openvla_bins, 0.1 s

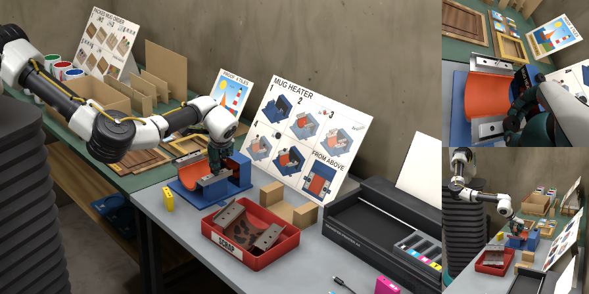R -16 63 1644, 0 88 47, -3 -47 88, 19, tips 14 30 124, 23 64 125, 7 63 125, -10 40 58, -21 41 53. Base. Camera 952, 0 -88 -48

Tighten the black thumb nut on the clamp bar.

128 128 128 128 149 139 11 128 128 128 128 128 128 128 128 128 128 128 128 128 128 128 128 128 128
